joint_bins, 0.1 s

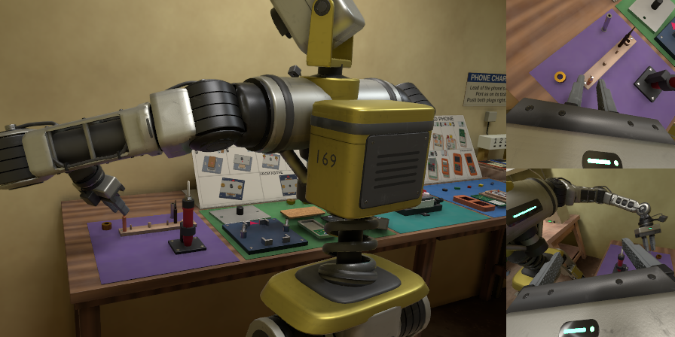R joints 37 35 -16 116 -55 87 -49, 320 -77 326, -35 91 -23, 92 38 8, 110. L joints 59 61 -73 89 -75 49 -48, 514 247 77, 31 -56 -77, -88 -48 0, 24. Torso joints 420. Base. Camera -528 505 452, 82 -52 -24, -52 -85 5

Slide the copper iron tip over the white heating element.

128 128 128 128 128 128 128 255 129 127 125 127 129 126 127 55 128 128 128 128
